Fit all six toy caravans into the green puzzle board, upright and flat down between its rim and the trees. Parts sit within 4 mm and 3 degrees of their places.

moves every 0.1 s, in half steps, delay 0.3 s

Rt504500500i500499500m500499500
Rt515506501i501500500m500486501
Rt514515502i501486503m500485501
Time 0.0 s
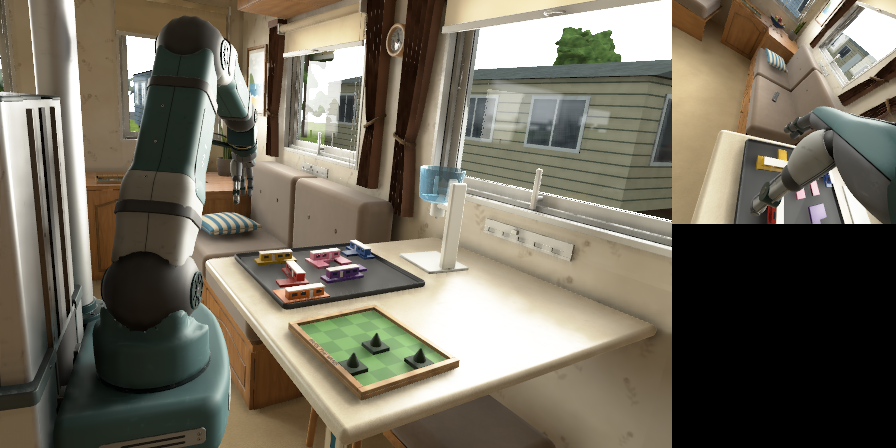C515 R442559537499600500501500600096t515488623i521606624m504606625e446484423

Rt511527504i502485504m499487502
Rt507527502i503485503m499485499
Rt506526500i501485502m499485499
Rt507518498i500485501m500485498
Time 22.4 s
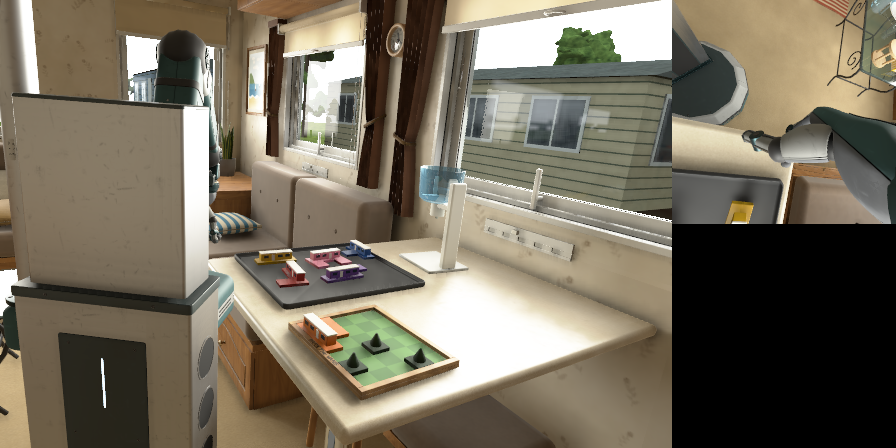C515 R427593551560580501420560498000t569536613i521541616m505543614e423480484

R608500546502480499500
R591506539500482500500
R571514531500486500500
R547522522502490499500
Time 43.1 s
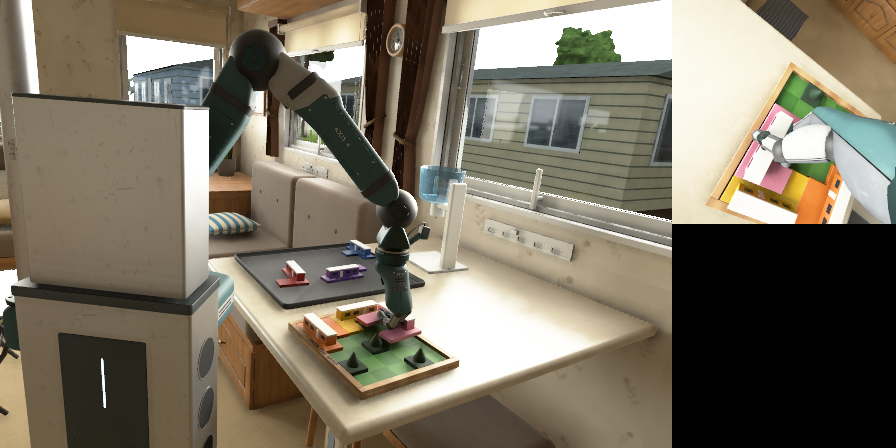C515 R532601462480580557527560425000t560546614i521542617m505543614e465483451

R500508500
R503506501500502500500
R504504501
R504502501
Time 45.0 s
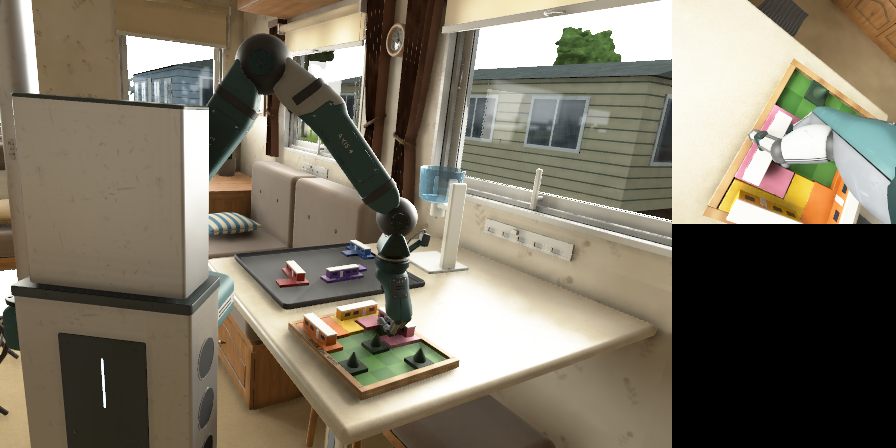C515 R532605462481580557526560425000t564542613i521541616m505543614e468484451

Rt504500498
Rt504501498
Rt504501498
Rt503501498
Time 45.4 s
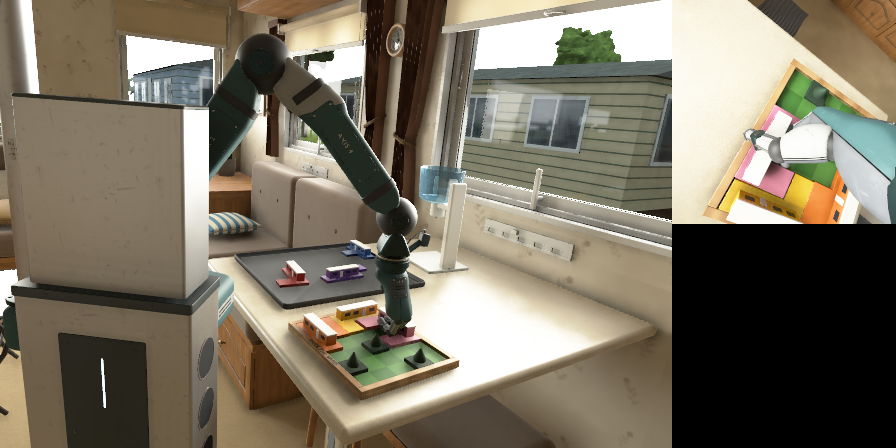C515 R532605462481580557526560425000t569538611i521541616m505543614e468484451

hold
hold
R496500499
R494498500
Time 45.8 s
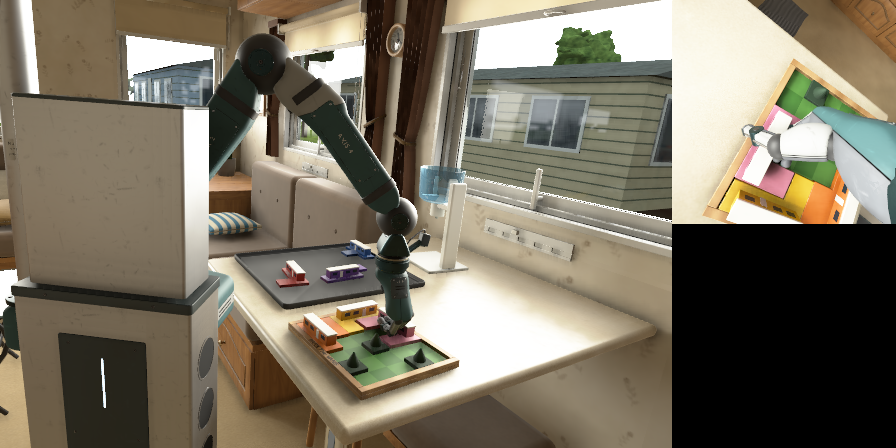C515 R532605462481580557526560425000t575539608i521541616m505543614e468484451

R496488499
R498476501t498498502
R497462511501492502500t496497503
R497456528500482500500t496497504
R494462551500468500500t497498503
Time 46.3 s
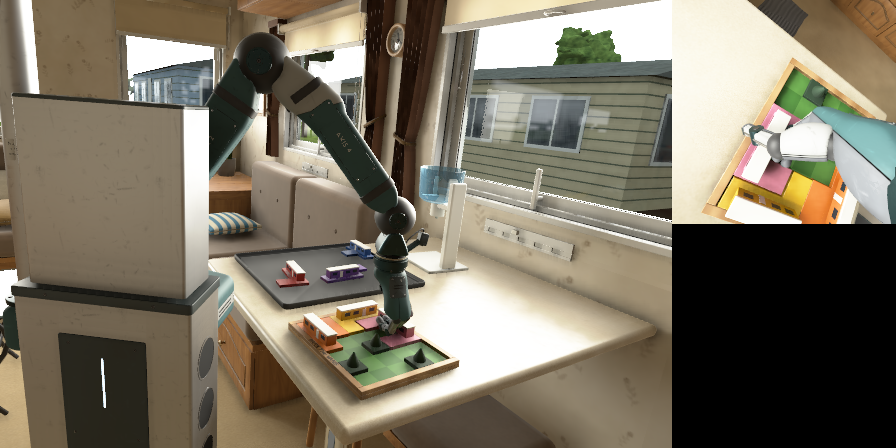C515 R532604461481580557526560425000t575539608i521541616m505543614e467483451

R490472573500454500500
R488484599500440500500t499499501
R488492616500428500500
R485498625500422500500t499500500
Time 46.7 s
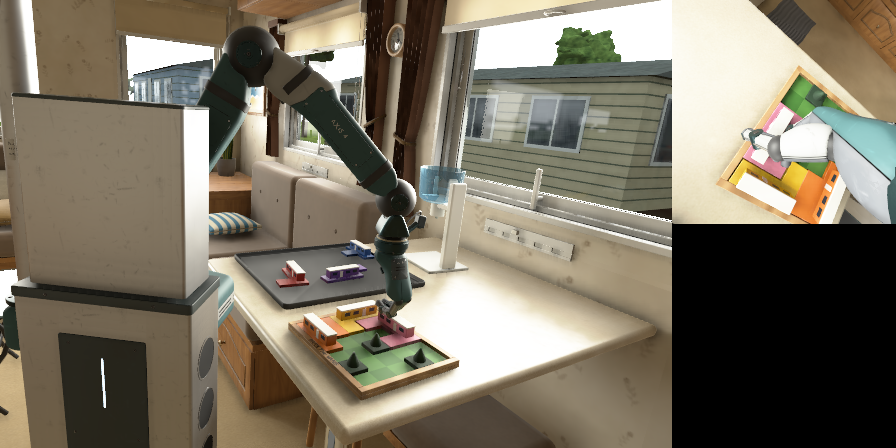C515 R530596467474580554536560428000t571536612i521541616m505543614e462481452

R484502630500420500500
R481502633500418500500
R481500633500420500500
R480500631500422500500
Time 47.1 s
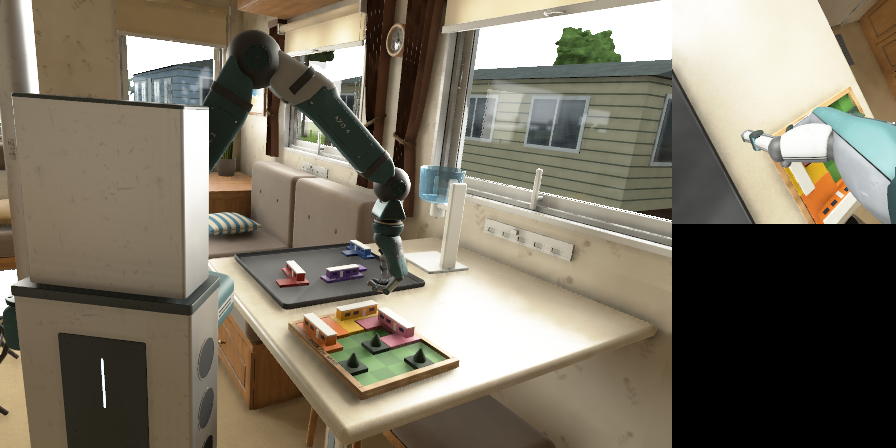C515 R526594489452580535565560453000t570536613i521541616m505543614e462482460

R480502625500426500500
R481506607500438500500
R485510587500452500500
R490518560502466499500
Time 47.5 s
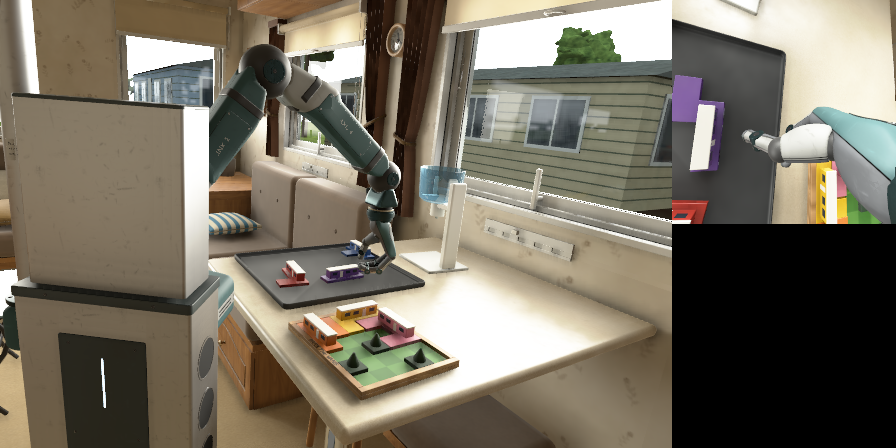C515 R521594514440580503580560496000t569536613i521541616m505543614e466486473

R495526537502478499500
R497524516
R497516505
hold
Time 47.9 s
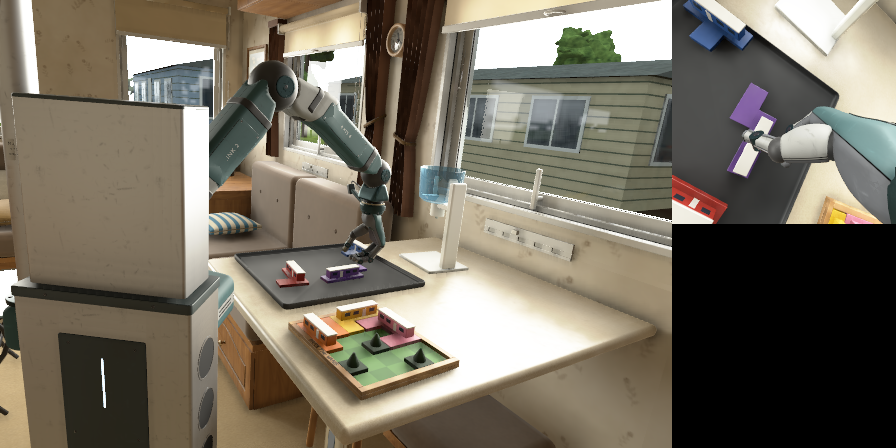C515 R518596532443580480575560526000t569536613i521541616m505543614e468492483

R502502499500500500500
R502500499
hold
hold
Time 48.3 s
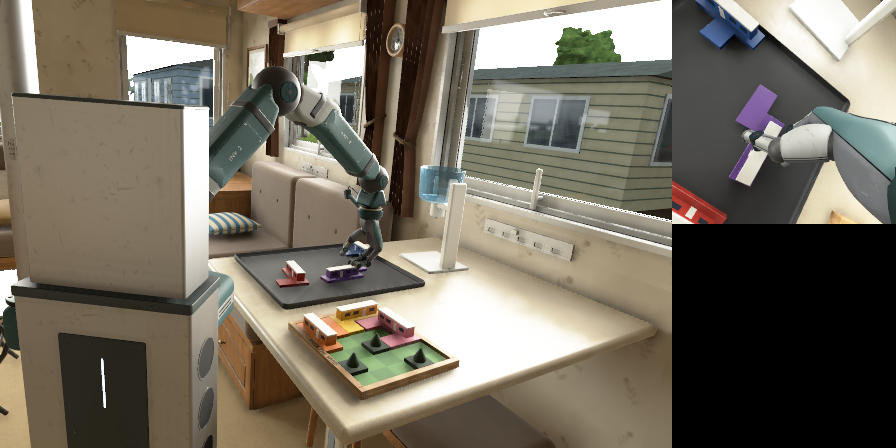C515 R517600534444580478574560529000t569536613i521541616m505543614e469494485

R500504500500502500500
R498512501
R498522501500502500500
R500528500
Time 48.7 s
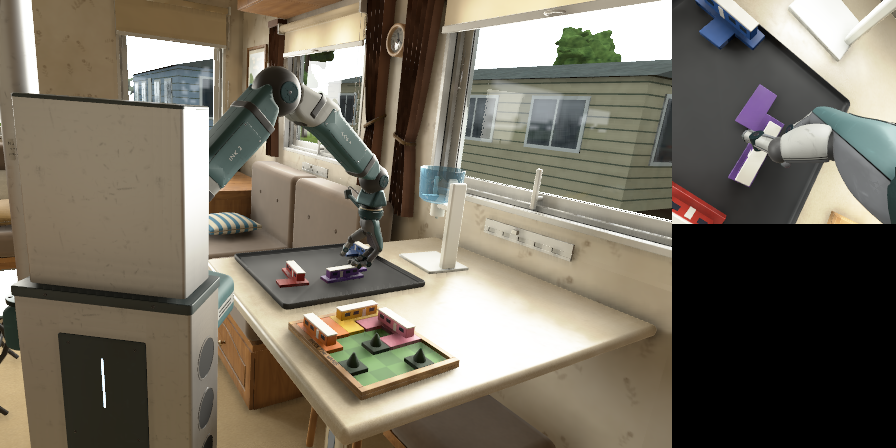C515 R518600534444580478574560529000t569536613i521541616m505543614e469494485

R500530500500502500500
R500526500
R499516503
R499508503
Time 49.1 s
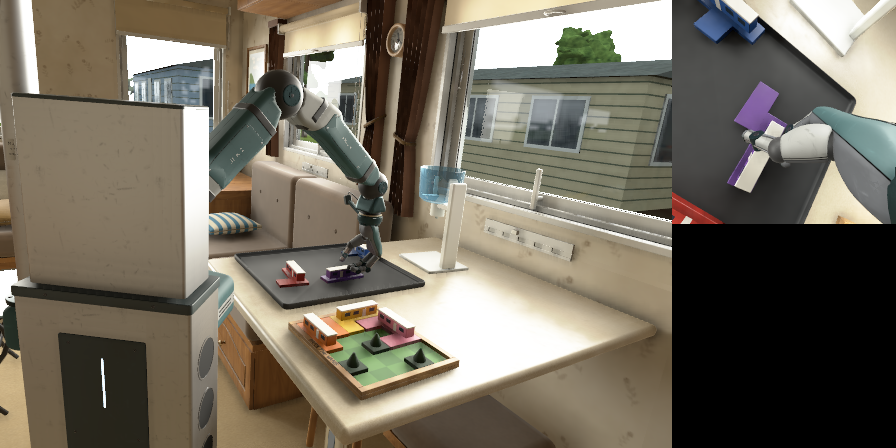C515 R517604534443580479575560528000t569536613i521541616m505543614e470495486

R499502503
hold
hold
hold
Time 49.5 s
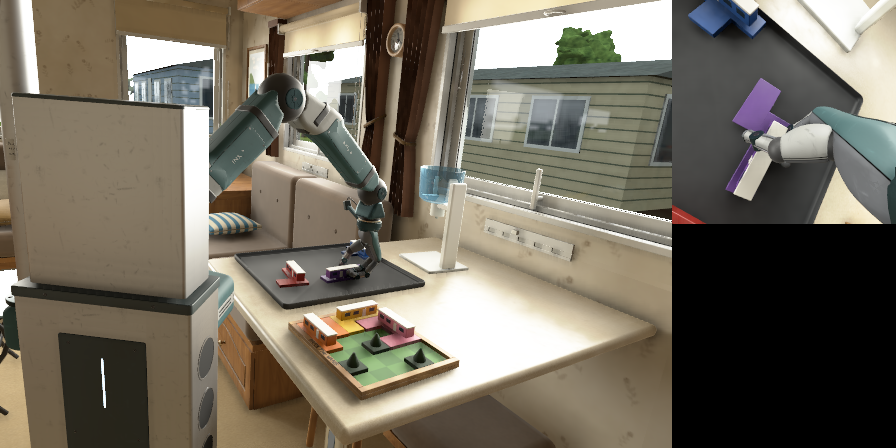C515 R517607534443580479575560527000t569536613i521541616m505543614e471497487

Rt493508501
hold
Rt493508501
Rt493507500
Rt493508500
Rt493506500
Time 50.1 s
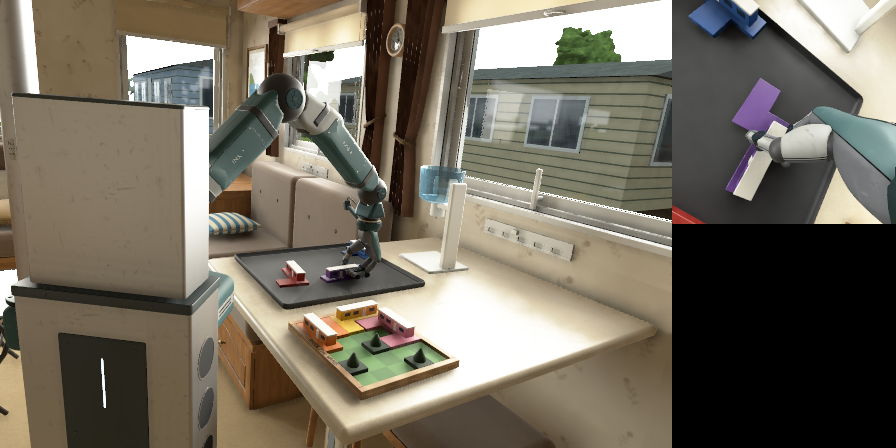C515 R517607535443580479575560528000t564541614i521541616m505543614e471497488

hold
Rt495503501
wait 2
R500494500
R500486500
R500470500
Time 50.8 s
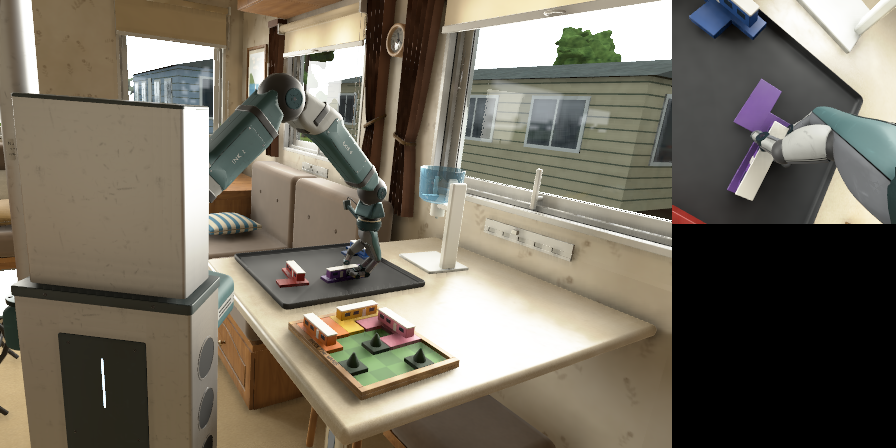C515 R517607535444580479575560528000t561544614i521541616m505543614e471496487

R499454498
R501444491502508499500
R501444483500518500500
R501452470500532500500
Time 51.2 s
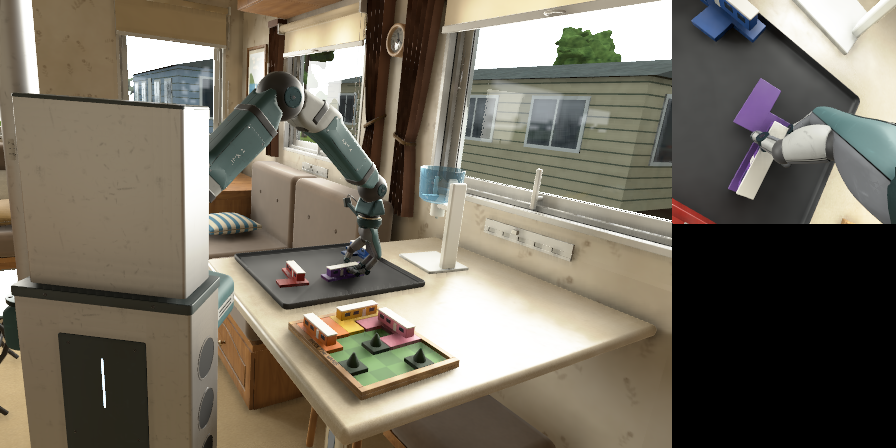C515 R517604535443580479575560527000t560544614i521542617m505543614e470495487

R499466458500544500500
R498482444500558500500
R500492435500568500500
R498498431501574502500
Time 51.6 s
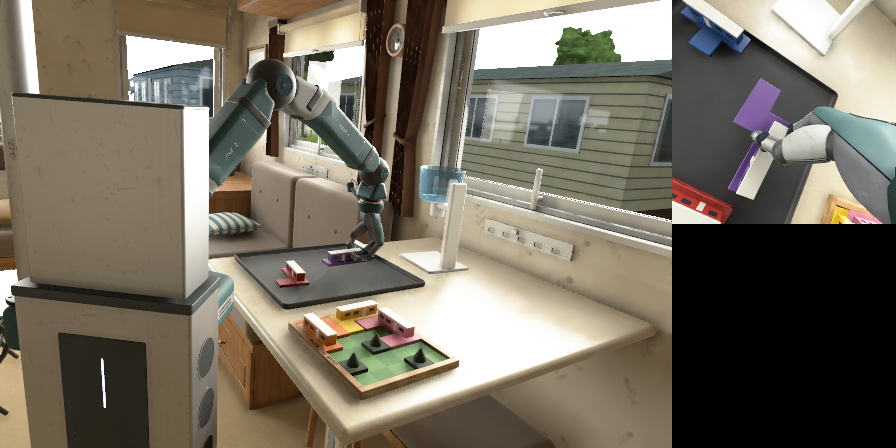C515 R517593531442580487578560518000t560544614i521542617m505543614e466490481

R496500430501576502500
R494500430500574500500
R494500430500574500500
R494500430501574502500
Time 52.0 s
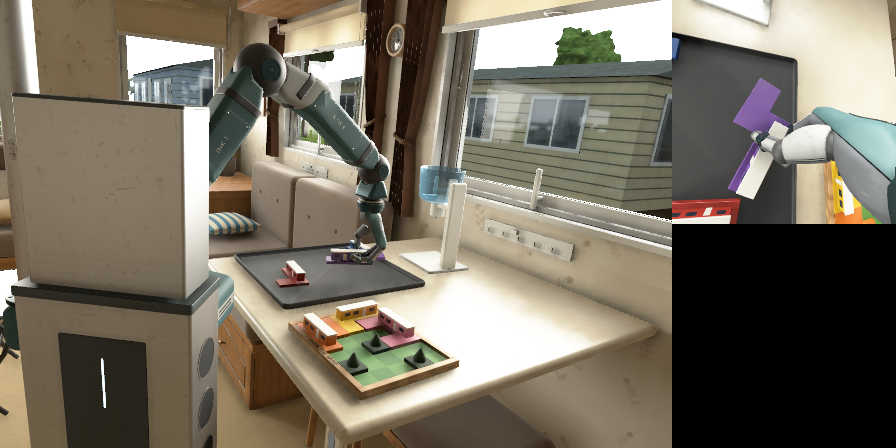C515 R517591520442580515578560481000t560544614i521542617m505543614e462484473

R494500432501574502500
R493500433501574502500
R493500433501574502500
R493500433500574500500
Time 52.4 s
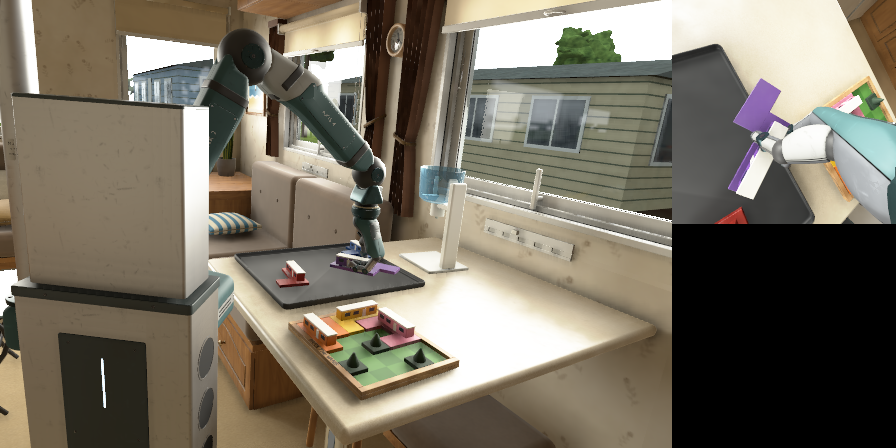C515 R517591506458580543557560443000t560544614i521542617m505543614e456480465

R491500435500574500500
R490500438501574502500
R492498437501574502500
R493498439500574500500
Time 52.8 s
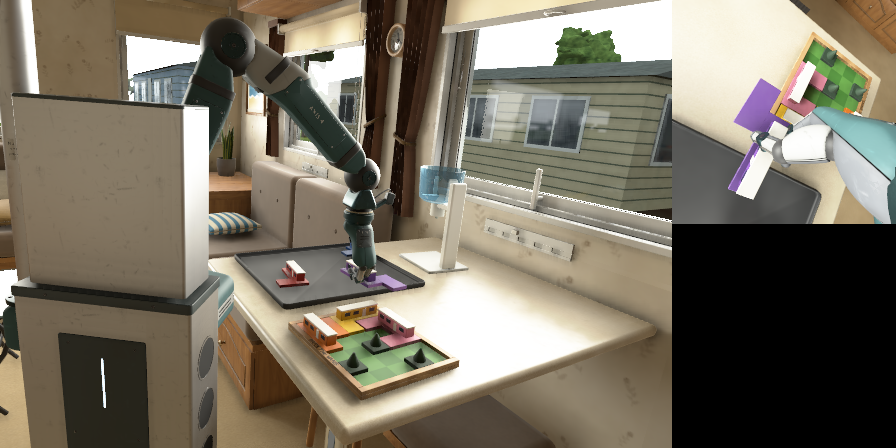C515 R517591493486580559519560423000t560544614i521542617m505543614e450477459

R493500439500574500500
R493500441500574500500
R493500441501574502500
R492500444501572502500
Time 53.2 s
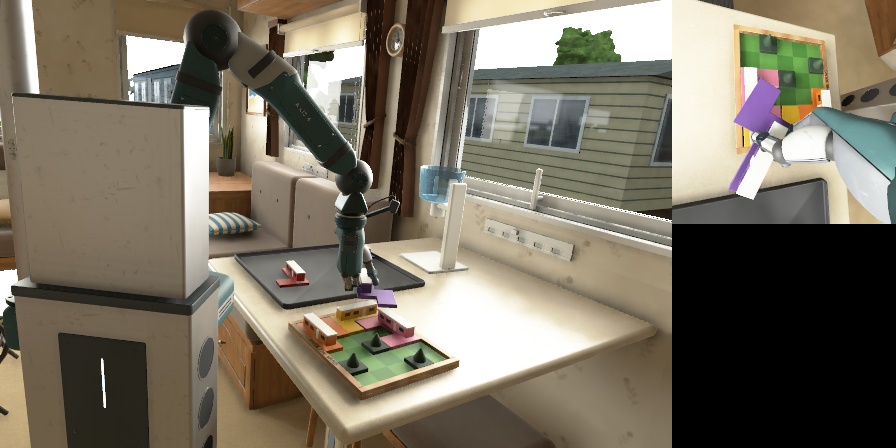C515 R516591479518580558476560424000t560544614i521542617m505543614e444475455

R494500445500568500500
R495502453500558500500
R496506463500548500500
R498512475500534500500
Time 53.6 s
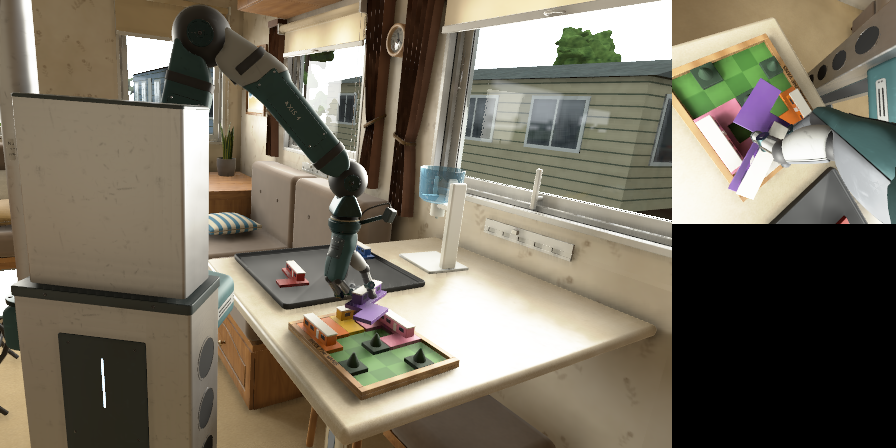C515 R516591466544580541441560446000t560544614i521542617m505543614e441475452

R499518485500520500500
R500516494
R499512498
R500506500
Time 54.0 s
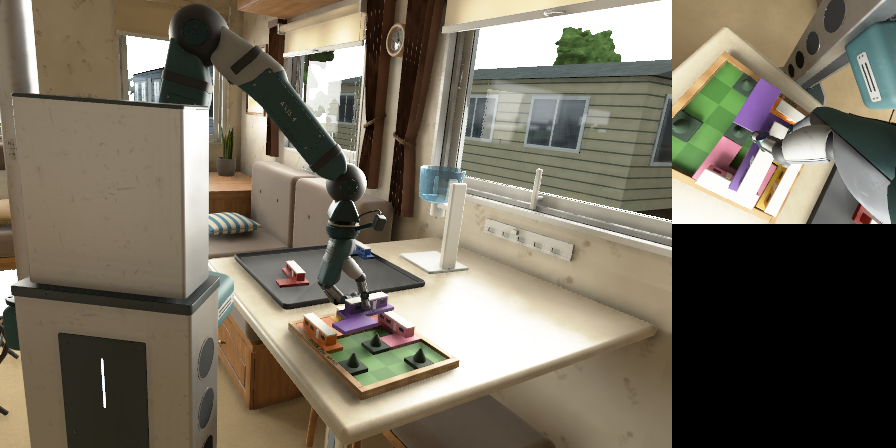C515 R516592458556580523426560470000t560544614i521542617m505543614e441474451

hold
hold
hold
hold
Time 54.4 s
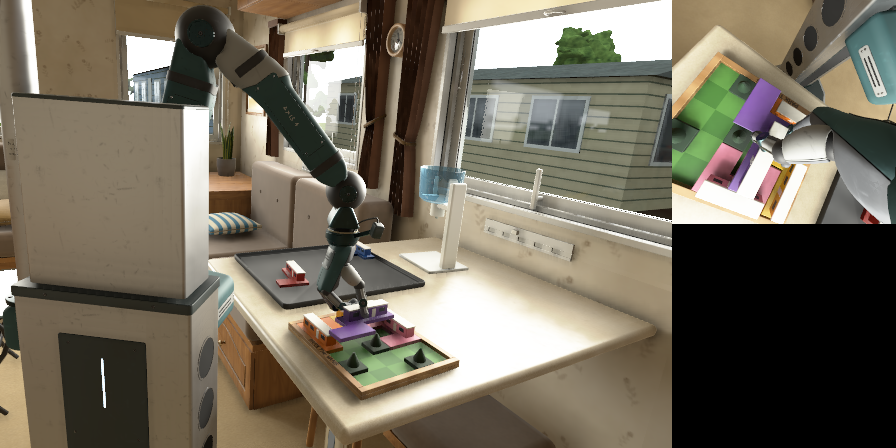C515 R516595457557580521425560473000t560544614i521542617m505543614e443475451

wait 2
R500506500500502500500
R499514498
R499524498500504500500
R499530498
R499526498
R499518498
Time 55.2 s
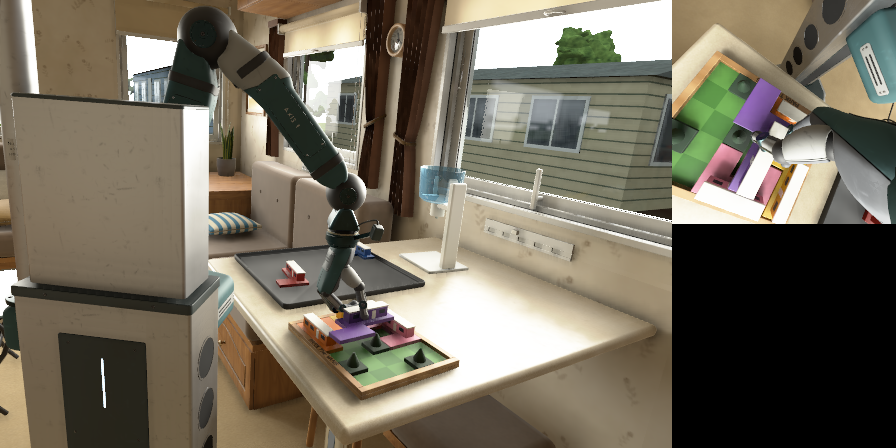C515 R516596457557580520425560473000t560544614i521542617m505543614e444475451

R500512500
R500508500
R500506500
R500506500
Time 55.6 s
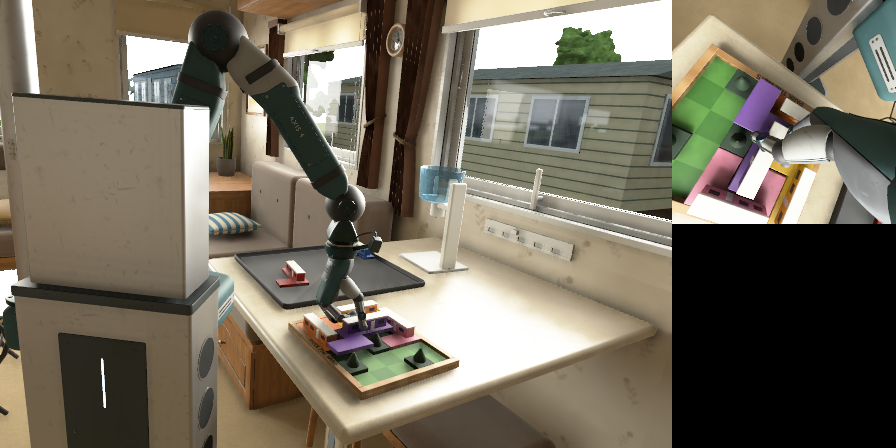C515 R516602456557580519424560474000t560544614i521542617m505543614e448476452

R500508500
R500506500
R498504501
R498502501
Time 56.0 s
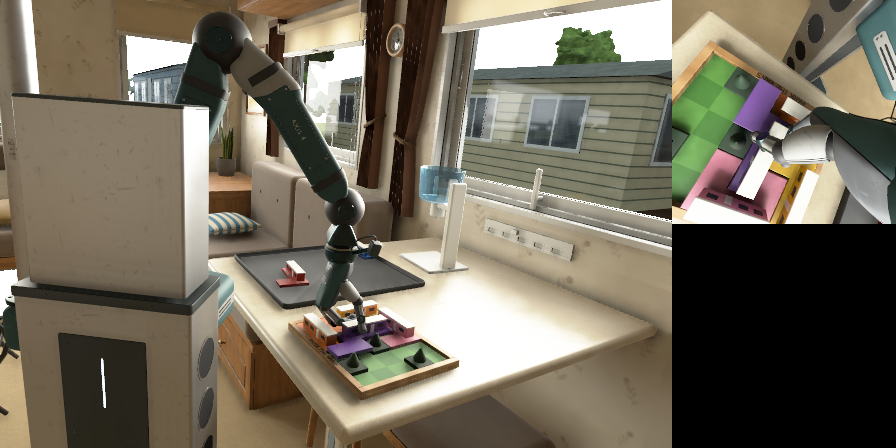C515 R516603456557580519424560474000t560544614i521542617m505543614e450477452

R498502501
R498502501
R498504501
R500504500
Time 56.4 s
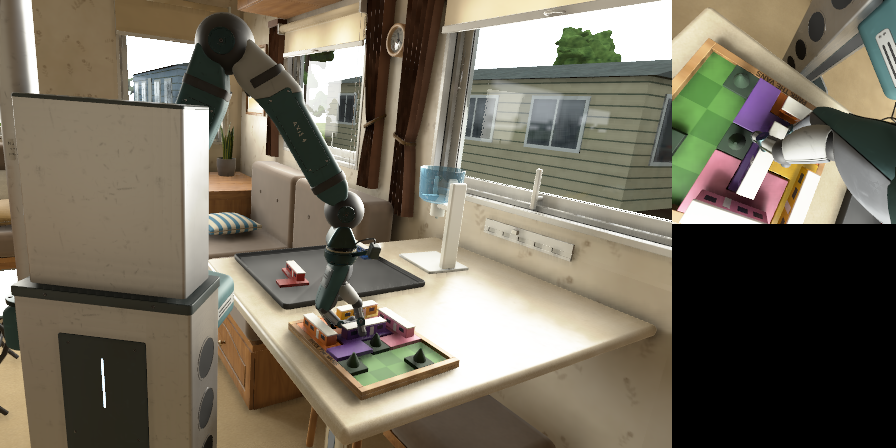C515 R516605456557580519424560474000t560544614i521542617m505543614e451477452

hold
hold
hold
Rt504497499
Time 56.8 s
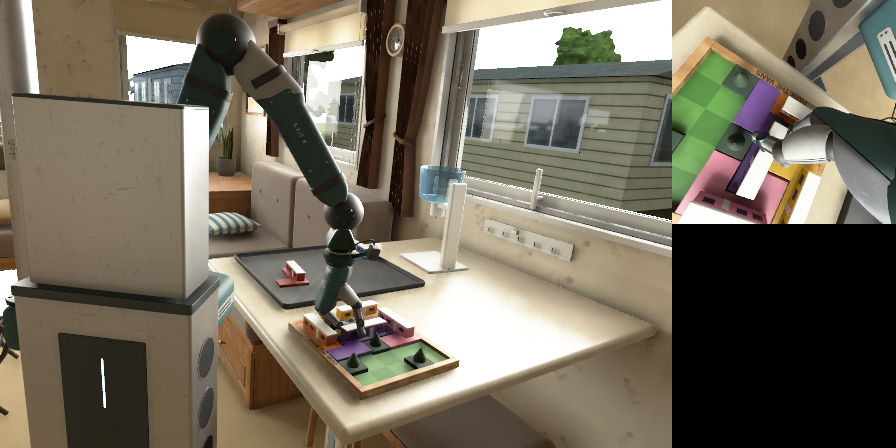C515 R516605456557580519424560474000t560544614i521542616m505543614e451477452

hold
Rt504497498
Rt503498498
Rt503497499
Rt502495501
